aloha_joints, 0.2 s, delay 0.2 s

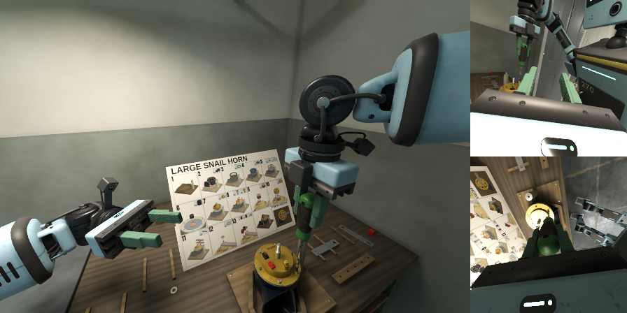R joints 166 27 -119 96 -50 84 122, 485 -140 253, 1 0 -100, -92 -39 -1, 32. L joints 99 55 -72 101 1 64 -92, 454 124 247, -30 -93 20, -95 30 0, 46. Torso joints 376. Base. Camera 218 0 469, 94 0 -34, 0 -100 0
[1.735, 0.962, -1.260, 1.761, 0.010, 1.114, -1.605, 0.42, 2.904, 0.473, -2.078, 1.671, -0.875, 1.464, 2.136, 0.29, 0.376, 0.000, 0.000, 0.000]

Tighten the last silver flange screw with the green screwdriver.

[1.737, 0.962, -1.260, 1.760, 0.011, 1.114, -1.604, 0.42, 2.833, 0.504, -1.959, 1.648, -0.925, 1.550, 1.839, 0.00, 0.376, 0.000, 0.000, -0.001]
